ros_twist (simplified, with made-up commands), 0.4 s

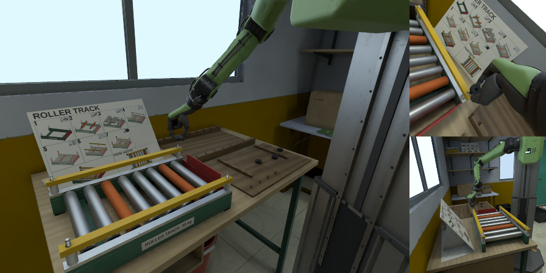R 279 -485 157, -1 1 -100, 86 -50 -1, 13, tips 15 27 124, 15 64 125, 7 45 62, -10 43 56. Base. Camera 336 304 445, -19 -92 -34, -98 19 4

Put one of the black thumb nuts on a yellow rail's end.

twist: {linear: {x: -0.002, y: 0.006, z: -0.042}, angular: {x: -0.02, y: -0.05, z: 0.00}}
gripper: {position: 0.000}
thumb: {thumb_x: 0.000, thumb_y: 0.000, thumb_z: 0.000}
index: {index_x: 0.000, index_y: 0.000, index_z: 0.000}
middle: {middle_x: 0.000, middle_y: 0.000, middle_z: 0.000}
ring: {ring_x: 0.000, ring_y: 0.000, ring_z: 0.000}
cmd_vel: {linear: {x: 0.000, y: 0.000}, angular: {z: 0.000}}
